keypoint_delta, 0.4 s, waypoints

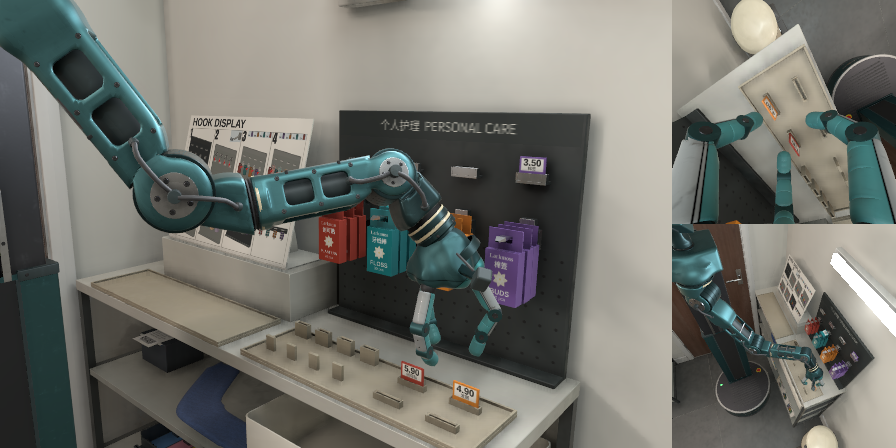R 151 323 715, 7 100 1, -97 7 22, 58, tips 0 -37 152, 33 19 152, -32 19 152. Base. Camera 427, 0 21 98, 100 0 0

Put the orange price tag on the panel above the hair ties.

R509526473508499515500499522t500500500i500500500m500500500 B500500500
